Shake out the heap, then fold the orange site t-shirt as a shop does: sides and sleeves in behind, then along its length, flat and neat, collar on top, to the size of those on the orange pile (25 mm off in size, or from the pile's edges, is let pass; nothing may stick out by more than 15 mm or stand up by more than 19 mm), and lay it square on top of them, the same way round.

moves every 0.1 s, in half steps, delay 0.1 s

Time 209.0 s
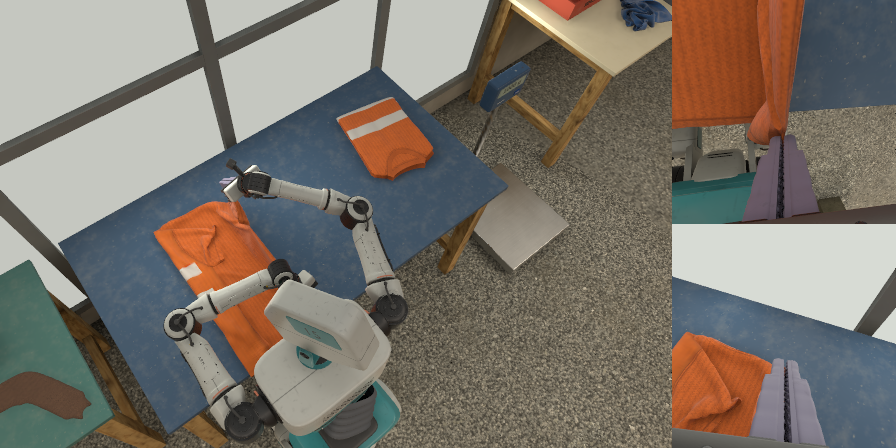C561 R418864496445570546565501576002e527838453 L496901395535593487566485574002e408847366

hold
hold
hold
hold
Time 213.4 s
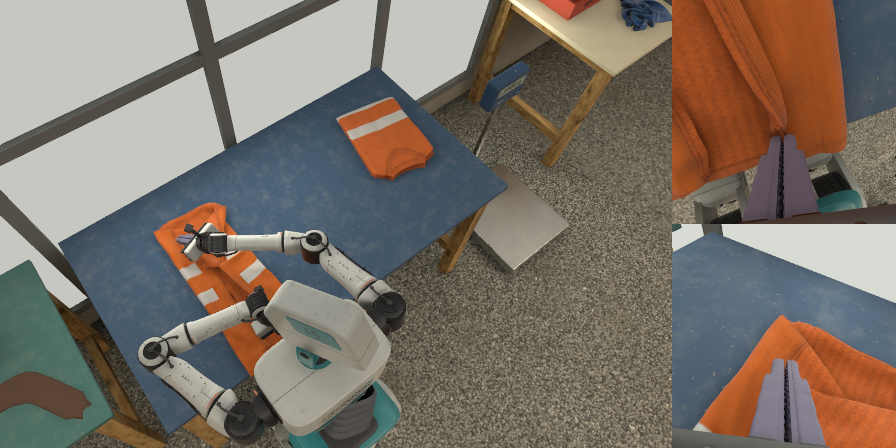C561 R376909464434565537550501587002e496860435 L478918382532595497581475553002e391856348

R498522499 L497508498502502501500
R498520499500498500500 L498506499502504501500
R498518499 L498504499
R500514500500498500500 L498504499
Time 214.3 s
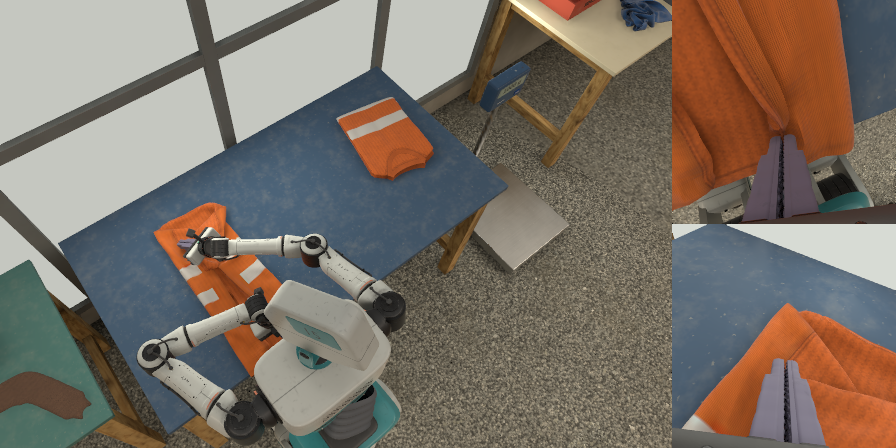C561 R376915464433564537548500588002e496863434 L477920382531595497582475551002e390857347

R503486502500502500500 L501494507
R503480502 L500492509498498499500
R504480500500502500500 L500490509
R505478503 L501490510498498499500
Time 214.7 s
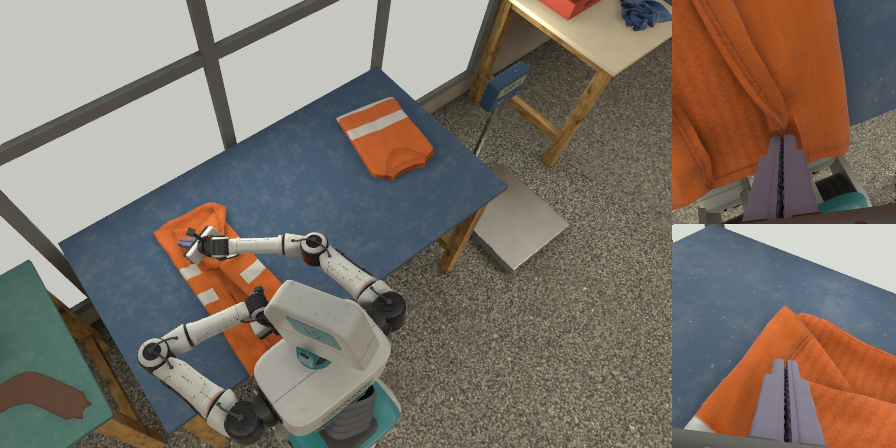C561 R376912464433564537549500587002e496862435 L477918383531595497581475552002e391856348

R507476504498502499500e502480508 L501490510
R509476505498502499500 L501490510498496499500
R510476506500502500500 L503490511
R511474504500504500500 L503488511498498499500
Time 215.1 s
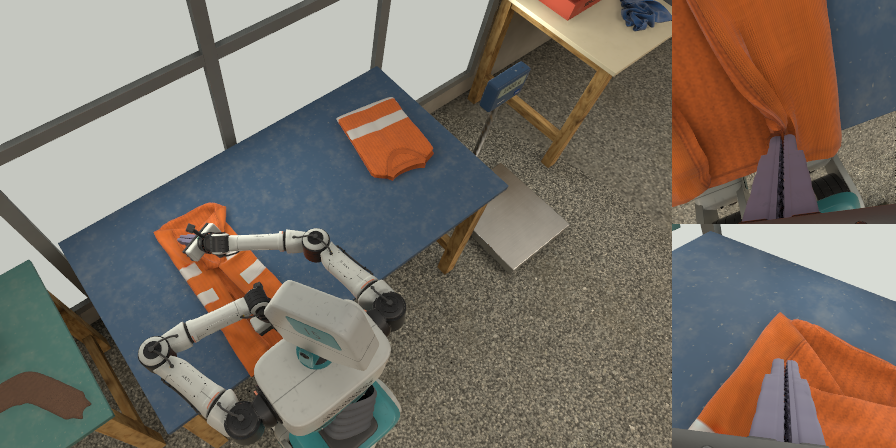C561 R378907465434565538551500586002e498858437 L477916386532595496580475554002e392855349

R511474504 L504488509497498501500
R512472507499502497500 L504488509497496501500
R516472509498502499500 L506488510498496499500
R517470507498504499500 L507488508498496499500
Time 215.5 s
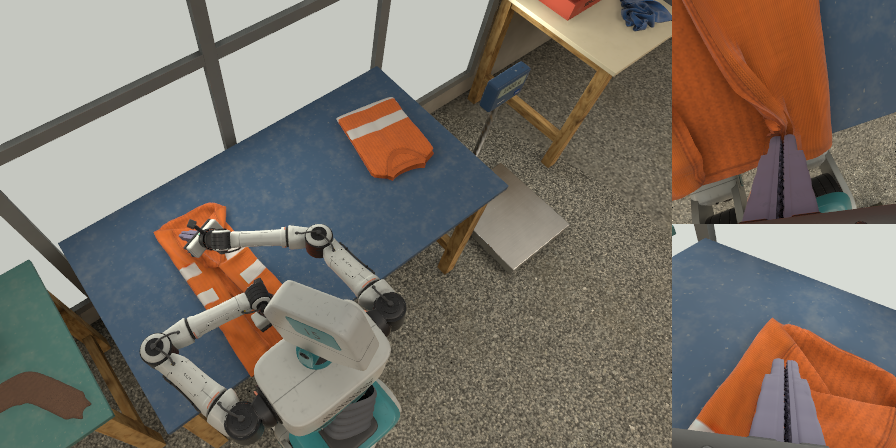C561 R381901466436566540553500585002e500855439 L478914388532595495579476557002e393854351

R517468510 L507488508497496498500
R520468513499504497500 L508486507496496500500
R522468514 L509486508496496500500
R524464518500504500500 L509486508496496500500
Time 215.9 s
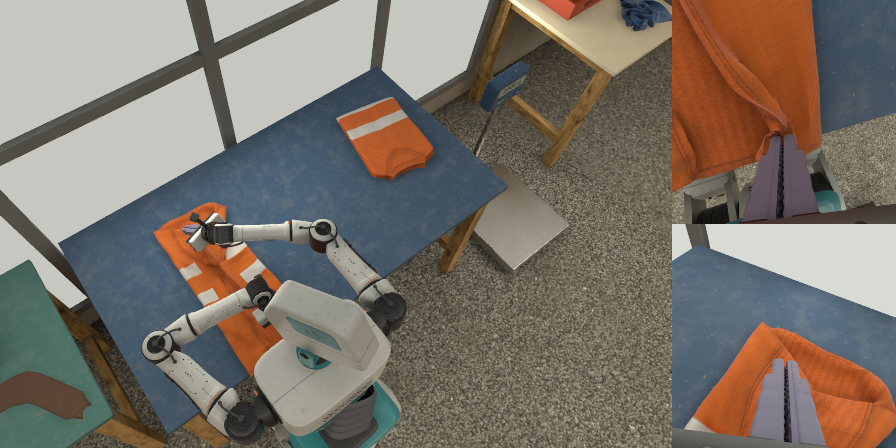C561 R385894468437566541555500584002e503851442 L480911389533594494577477559002e395852354

R527464522498504499500 L509486508498494499500
R529466526498504499500 L512486507498494499500
R532468525498504499500 L514488508496496500500
R534472528498504499500 L515490511496496500500
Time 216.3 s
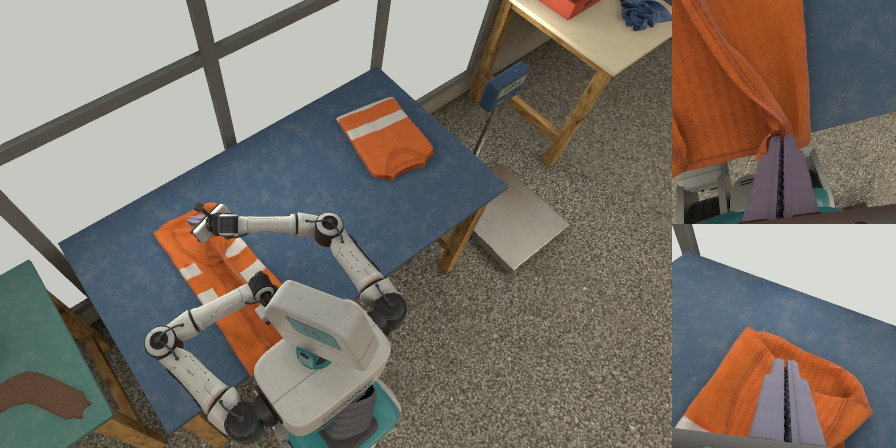C561 R391886473439567542557501582002e508847445 L482908391533594493574478563002e397851357

R536474529499504497500 L515490511496494500500
R538476530501506498500 L515490511496494500500
R543478533500506500500 L516492512497494498500
R547480538498506499500 L519492515497494498500
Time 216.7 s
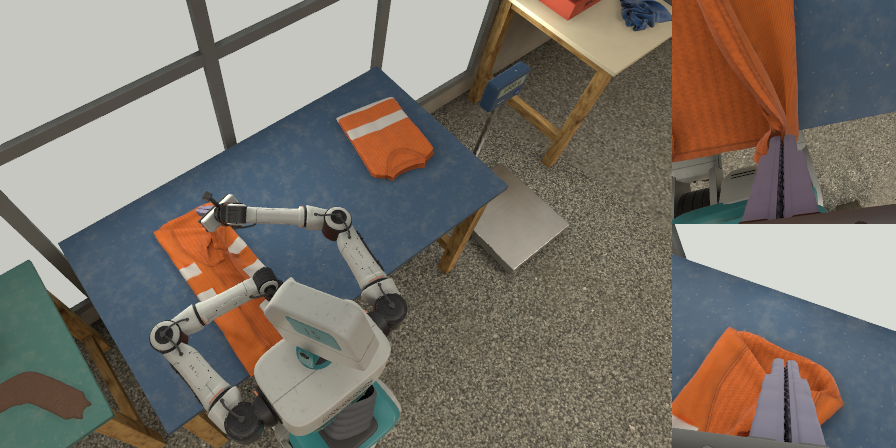C561 R400880480441568544561500580002e515845449 L486905393534594491572481567002e400850360

R551482540 L521492516496494500500
R554484542499504497500 L521492516496494500500
R556486543498506499500 L521494516496492500500
R554490542498506499500 L521496516496492500500
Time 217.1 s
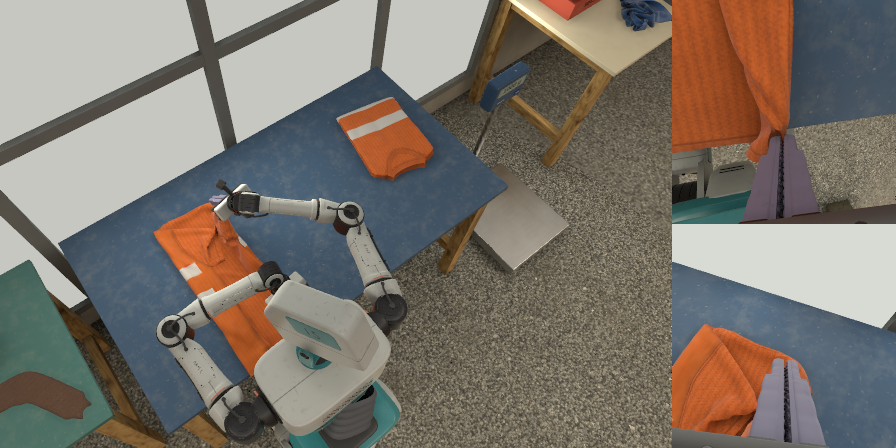C561 R411876489443569546563501577002e525843453 L490904397535593489569483571002e405849364

R554494542499506497500 L521498516496494500500
R554500542499506497500e540494511 L521500516497494498500
R553504541498506499500 L521502516497494498500
R554508539498504499500 L521504516496494500500
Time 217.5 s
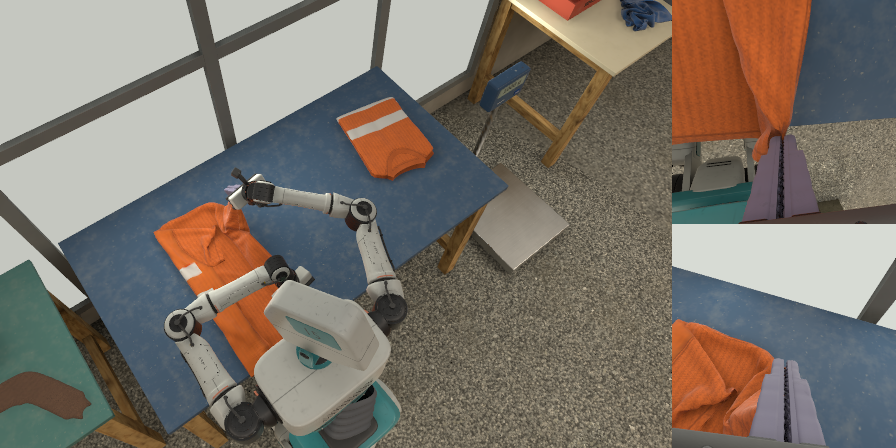C561 R423876498446570548567501575002e534843455 L495903400536592488565485575002e409848367

R554514539499504497500 L521504516496494500500
R551518540499506497500 L519506515496492500500
R549520539498506499500 L519508515496492500500
R548520536498506499500 L517508514497494498500
